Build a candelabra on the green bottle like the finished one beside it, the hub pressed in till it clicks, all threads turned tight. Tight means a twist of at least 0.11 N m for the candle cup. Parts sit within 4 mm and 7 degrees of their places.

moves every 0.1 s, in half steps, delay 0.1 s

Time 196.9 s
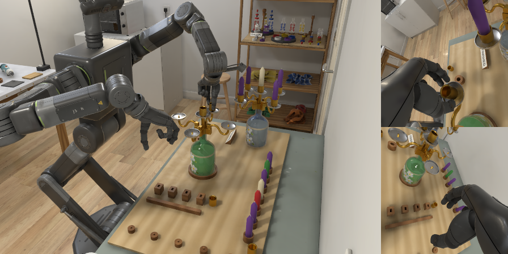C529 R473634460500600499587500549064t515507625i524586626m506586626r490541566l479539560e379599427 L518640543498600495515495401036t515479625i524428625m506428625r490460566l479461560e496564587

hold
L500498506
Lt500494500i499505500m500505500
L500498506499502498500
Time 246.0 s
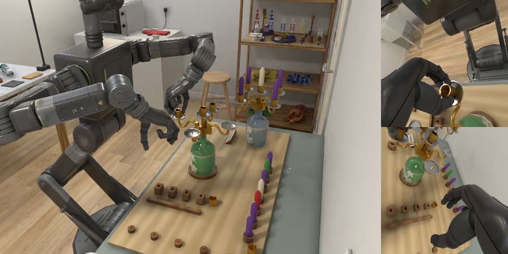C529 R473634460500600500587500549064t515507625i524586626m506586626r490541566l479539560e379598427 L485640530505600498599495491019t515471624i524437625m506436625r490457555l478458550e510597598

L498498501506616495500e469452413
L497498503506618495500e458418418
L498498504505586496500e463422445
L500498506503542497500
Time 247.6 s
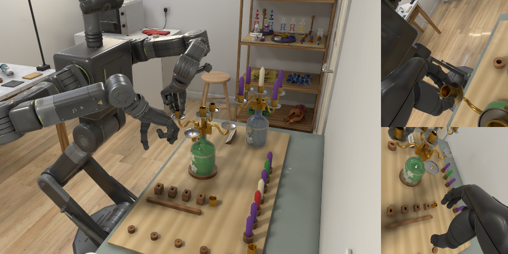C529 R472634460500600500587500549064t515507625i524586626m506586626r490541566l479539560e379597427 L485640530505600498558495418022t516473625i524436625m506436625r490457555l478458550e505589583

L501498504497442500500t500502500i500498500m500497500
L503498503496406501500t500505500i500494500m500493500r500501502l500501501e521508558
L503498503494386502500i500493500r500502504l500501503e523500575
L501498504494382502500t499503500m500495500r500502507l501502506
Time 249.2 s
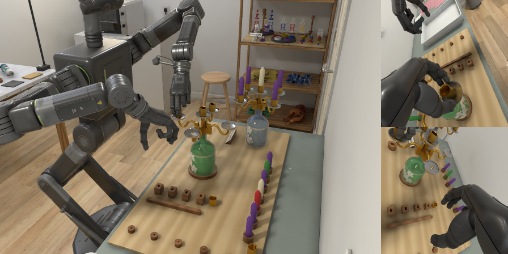C529 R472634460500600500587500549064t515507625i524586626m506586626r490541566l479539560e379598427 L485640530504600499503501600036t515479625i523428625m506427625r490460566l478461560e495557624

L500498503498442501500e498492486
L501498502496434501500e525530486
L503498500494414502500e524530463
L502498499493396501500
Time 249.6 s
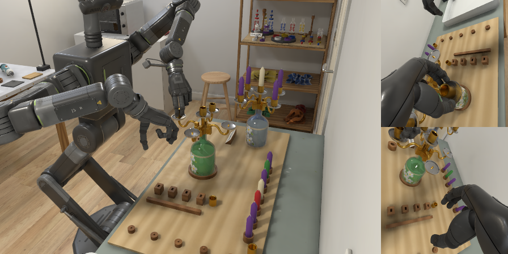C529 R472633461500600499587500549064t515507625i524586626m506586626r490541566l479539560e379597427 L485640530503600499461502592036t515479625i523428625m506427625r490460566l478461560e497559620

L500498497493386501500
L499496498493382501500e466466381
L500498500494380502500
L500498503494380502500e456480385
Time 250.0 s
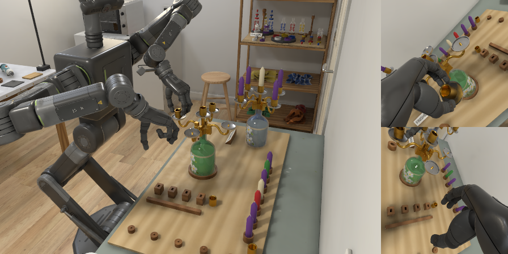C529 R472634460500600500587500549064t515507625i524586626m506586626r490541566l479539560e379598427 L485640529504600497408505538036t515479625i523428625m506427625r490460566l478461560e492554599

L501500504495382504500
L500498503494382502500e485524412
L500500503495380504500e523572429
L500500503497388503500e542594448
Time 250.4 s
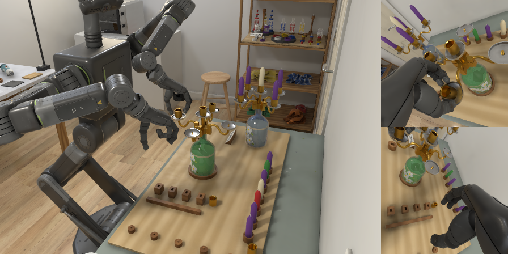C529 R472634460500600499587500549064t515507625i524586626m506586626r490541566l479539560e379597427 L485640529505600496409503460036t515479625i523428625m506427625r490460566l478461560e490559583

L501502504497406503500e508542461
L500502506498426501500e439448463
L498498504497436500500e392402459
L498494501496450501500e403422465
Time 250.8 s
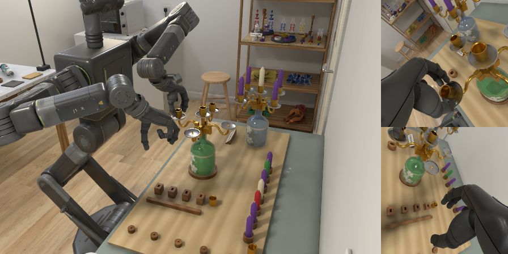C529 R473634460500600499587501549064t515507625i524586626m506586626r490541566l479539560e379597427 L485641530506600498449501414036t515479625i523428625m506427625r490460566l478461560e483556575

L500494500496472501500
L503498503
hold
hold
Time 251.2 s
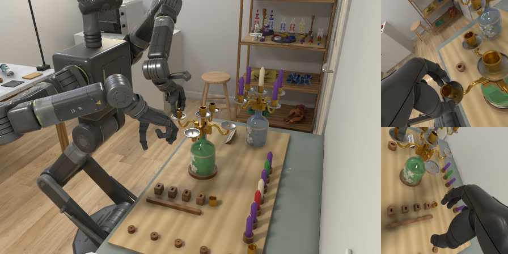C529 R472634460500600500587500549064t515507625i524586626m506586626r490541566l479539560e379597427 L485640530506600497465499406036t515479625i523428625m506427625r490460566l478461560e477551573

hold
hold
hold
L497498503
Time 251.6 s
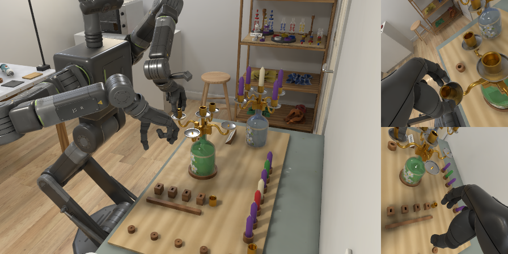C529 R472634460500600500587500549064t515507625i524586626m506586626r490541566l479539560e379597427 L485640530506600497465499407036t515479625i523428625m506427625r490460566l478461560e477551573

hold
hold
hold
L501498502503502500500t500494500i500505500m500505500
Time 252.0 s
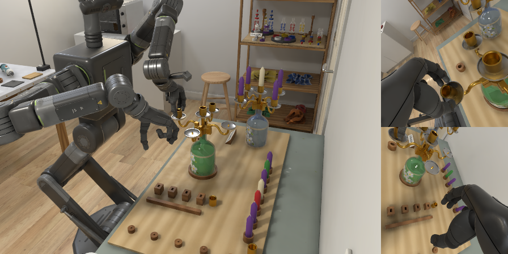C529 R472634460500600500587500549064t515507625i524586626m506586626r490541566l479539560e379597427 L485640530506600497464499407036t515479625i523428625m506427625r490460566l478461560e477551573

L501500502504504502500e507510496
L501500502501504502500t500494500i500505500m500505500e513512499
L503500503500506500500t500495500i500505500m500505500e515512502
L501498504500510500500t500495500i500505500m500505500e514510504
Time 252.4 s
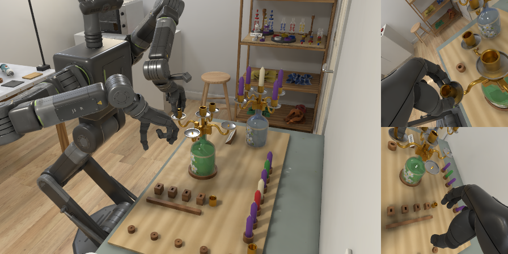C529 R472634460500600500587500549064t515507625i524586626m506586626r490541566l479539560e379597427 L485640530505600498462500408024t515473625i523434625m506434625r490460566l478461560e479553573

L500498503502516499500t500500499i500505500m501505500e515510505
L498498501502536499500t500496499i500501500m500501500e529520512
L498500501503558500500t500488497i499504498m500503498r500500499l501500498e547534523
L498500501504584499500t501481495i499506498m500506497r500500497e568554536
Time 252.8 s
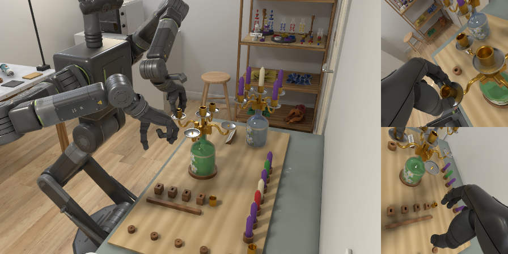C529 R472634460500600500587500549064t515507625i524586626m506586626r490541566l479539560e379598427 L485640530505600498441502419021t516472625i524436626m506435626r490460566l479461560e485557576

L498498501504602499500t501480494i499509497m500508496l501500497e563546546
L500498503503612497500r500500497
L500498503505616496500i499510497m500509497r500500497l501500497e535510565
L498498501505616496500r500500497
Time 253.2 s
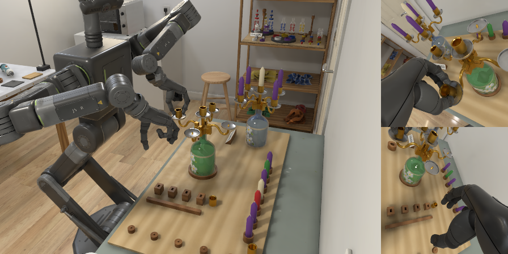C529 R473633461500600500587500549064t515507625i524586626m506586626r490541566l479539560e379597427 L485640530505600498405504470020t515470624i524436625m506436625r490460562l479461557e493562584

L498498501506614498500r500500497l500500498
L498498501506614498500r500500497l500500498
L500498503506614498500e529524615
L500498503504616499500r500499498l500499498
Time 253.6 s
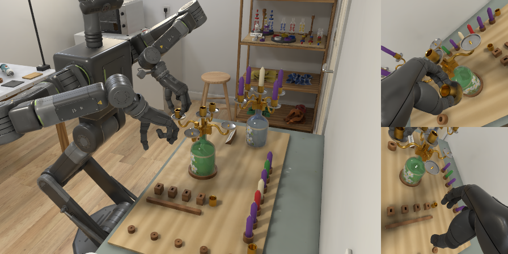C529 R472634460500600500587500549064t515507625i524586626m506586626r490541566l479539560e379597427 L485640529505600499417505555019t515470624i524436625m507436625r491460558l479461553e502567607

L498498504504612499500e516536613
L500498503503602497500
L500498503503590497500m499509496r499499499l500499499
L500498503504582499500
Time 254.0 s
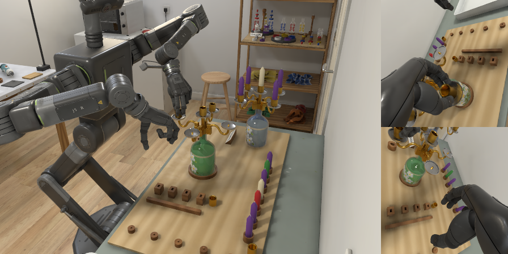C529 R473634461500600499587500549064t515507625i524586626m506586626r490541566l479539560e379598427 L485640530505600498473503596019t515470624i524436625m507435625r490459557l479459552e504573626

L500498503503578500500
L498498501503576500500t503482495r500498499l500499499e516550515
L498498501502576499500e526582499
L500498503503586497500e532612485
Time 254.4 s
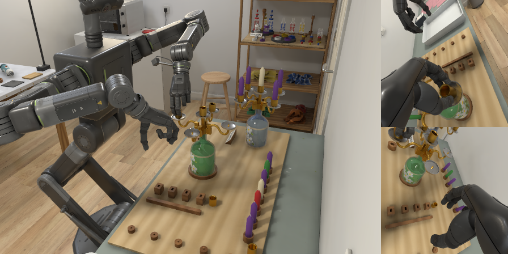C529 R472634460500600500587500549064t515507625i524586626m506586626r490541566l479539560e379598427 L485640529505600498524500597019t515471624i524437625m506436625r490457556l478458551e507583629

L501498504504596499500
L501500504506604498500
L498498501506612498500
L498498501504614499500
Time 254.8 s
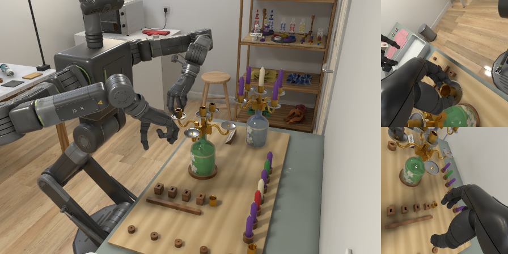C529 R473634460500600499587500549064t515507625i524586626m506586626r490541566l479539560e379598427 L485640530505600499580497560019t516470625i524437625m506436625r490457556l478458551e511598619

L498498501504616499500e500516399
L498498504505616496500e492492396
L498498504505616496500e485482394
L498498501507616496500e477468401
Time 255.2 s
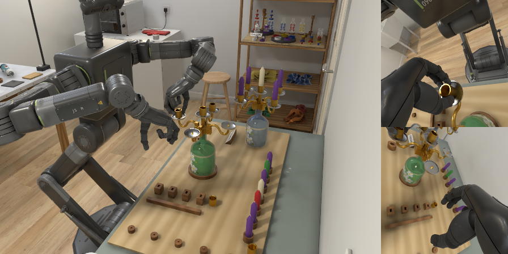C529 R473634460500600499587500549064t515507625i524586626m506586626r490541566l479539560e379598427 L485640530504600497599495485019t516471625i524437625m506436625r490457556l478458551e510599599

L498498501507616496500e470444407
Re500502500 L498498501506616495500e460414418
L500498503506616495500e451398431
L500498506506616495500e454422442
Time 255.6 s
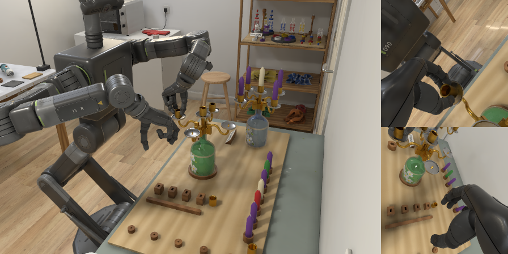C529 R473634460500600500587500549064t515507625i524586626m506586626r490541566l479539560e379598427 L485640529504600498559496419019t516471625i524436625m506436625r490457556l478458551e504585583

L500498506506612495500
L501498504505580496500
L501498504503538497500t500481494i498509497m500506498
hold
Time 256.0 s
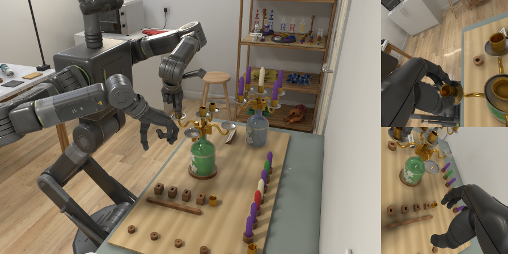C529 R472634460500600500587500549064t515507625i524586626m506586626r490541566l479539560e379598427 L485640529504600498509498400019t517471625i524436625m506437625r490457556l478458551e500581578

hold
hold
hold
hold
L501498504
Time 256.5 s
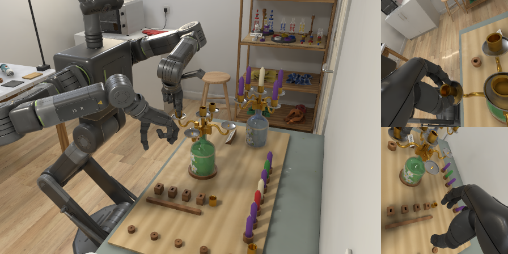C529 R473634460500600500587500549064t515507625i524586626m506586626r490541566l479539560e379598427 L485641530505600499507498400019t516470625i524436625m506436625r490457556l478458551e500581577

hold
Lt500482494i498510497m500507497
hold
hold
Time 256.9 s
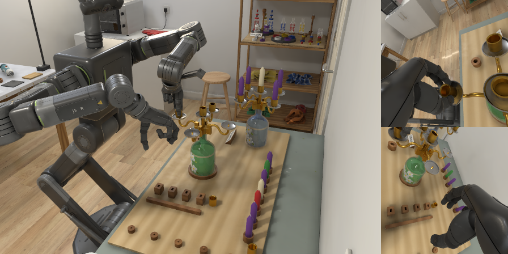C529 R472634460500600500587500549064t515507625i524586626m506586626r490541566l479539560e379598427 L485640530505600499507498400019t516470624i524436625m506436625r490457556l478458551e500581578

L500498503499498498500t500489497i499506498m500505498
L500498503499496498500t500498500i500501500m500501500
L500498503500492500500t500501500i500499500m500499500
L500498503498482501500t500501500i500498500m500499500e500496503
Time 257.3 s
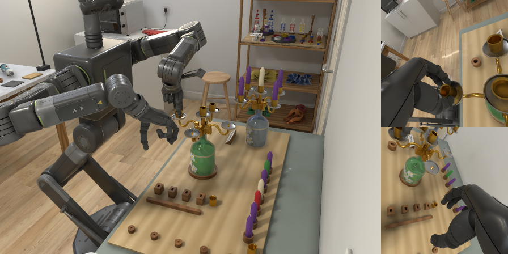C529 R472634460500600500587500549064t515507625i524586626m506586626r490541566l479539560e379598427 L485640530505600499510498401022t515472625i524435626m506435625r490457556l478458551e500581578

L500500503496450501500t501502500i500498500m500498500e498480510
L500498503496416501500t501502500i500497500m500497500e504484520
L500498503494396502500t500507500i500494500m500493500r500502502l500501502
L500498503494392502500t500506500m500495500r500501504l500501503
